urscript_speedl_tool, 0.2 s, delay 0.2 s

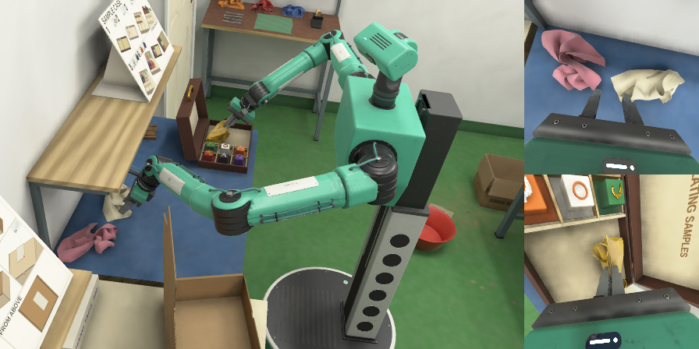R -3 1152 1818, -56 83 3, -83 -56 4, 3. L -307 1143 1252, -55 84 3, 6 0 100, 41. Base. Camera 2007, 8 61 79, 99 -13 0

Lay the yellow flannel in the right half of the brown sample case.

speedl(in_tool([-0.001, -0.082, 0.012, -0.18, 0.01, 0.01]), a=5) # right
rq_move(245) # right
speedl(in_tool([0.000, 0.000, 0.000, 0.00, 0.00, 0.00]), a=5) # left
rq_move(161) # left
set_base([0.000, 0.000, 0.00])
